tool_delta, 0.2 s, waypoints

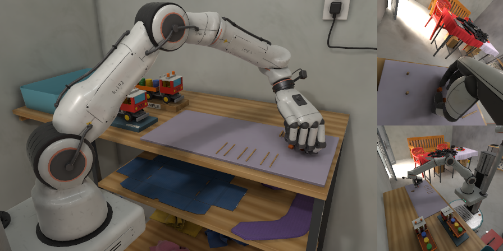R 333 458 826, 0 100 0, 42 0 -91, 9, tips 25 44 154, 25 89 156, 9 61 105, -14 57 94, -30 56 85. Base. Camera 465, -1 40 92, 100 3 0

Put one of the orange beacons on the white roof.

R500500502499499500501t500502500i499500500m500500500r500500500l501500499 B500501500
